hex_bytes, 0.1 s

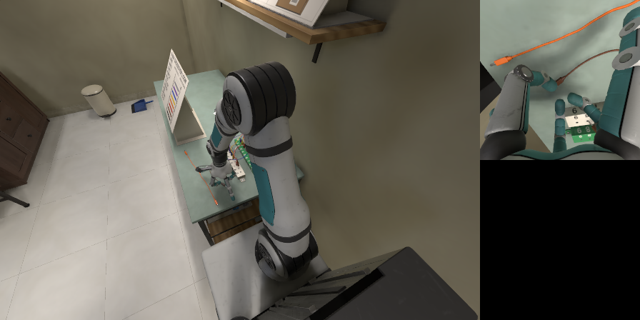R -86 747 467, 0 100 0, 69 0 72, 26, tips 0 -21 133, 113 -37 129, 12 17 132, -12 17 133, -113 -37 129. Base. Head -25 51. Camera 780, 0 78 63, 100 0 0

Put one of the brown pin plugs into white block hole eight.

8008037B8800800800D5D800800800800800800800800800800800800800800800800800800800800
